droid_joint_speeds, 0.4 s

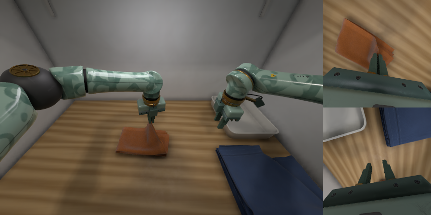R joints 112 49 -105 103 -116 96 -65, 522 -246 939, 7 1 -100, -100 1 -7, 32. L joints 109 10 -110 75 125 -91 107, 567 49 904, 7 7 -100, 28 -96 -5, 3. Torso joints 266. Base. Head 0 40. Camera 182 0 1310, 76 0 -65, 0 -100 0

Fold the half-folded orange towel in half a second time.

[0.00, 0.00, 0.00, 0.00, 0.00, 0.00, 0.00, 0.71, 0.06, 0.31, 0.14, 0.34, -0.11, -0.03, -0.51, 1.00, 0.000, 0.000, 0.000, 0.000, 0.00, 0.00]
